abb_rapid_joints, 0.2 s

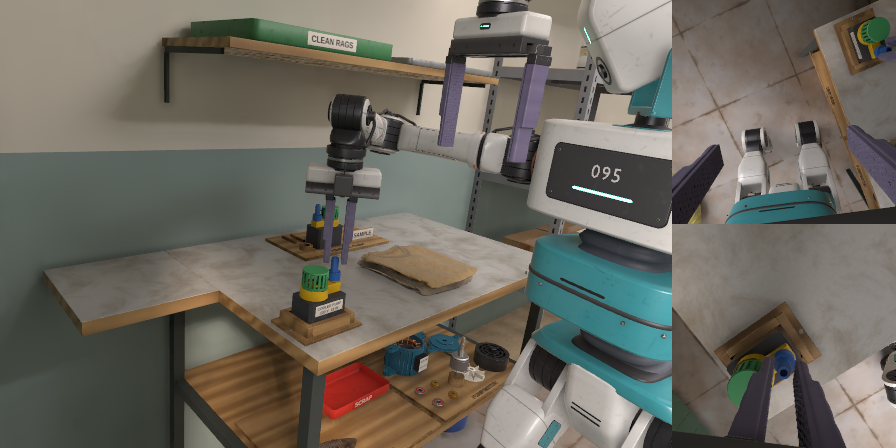R joints 92 56 -81 104 -86 100 -13, 452 -279 132, 0 0 -100, -88 47 0, 20. L joints 140 -1 -100 68 140 -100 69, 369 -51 371, 0 0 -100, 0 -100 0, 128. Torso joints 302. Base. Camera 862 453 431, -47 -84 -27, -88 46 9
T_ROB_R: MoveAbsJ [92.4,55.7,-81.3,103.8,-86.3,99.9,-13.3], vmax, fine, tool0;
T_ROB_R: g_MoveTo 20.4;
T_ROB_L: MoveAbsJ [140.3,-0.8,-100.2,67.8,140.5,-100.1,68.6], vmax, fine, tool0;
T_ROB_L: g_MoveTo 128.0;
Set_torso [301.6];
Set_base [0.0,0.0,0.0];

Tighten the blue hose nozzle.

T_ROB_R: MoveAbsJ [92.6,55.8,-81.7,103.8,-86.1,99.7,-41.4], vmax, fine, tool0;
Set_base [0.0,0.1,0.0];
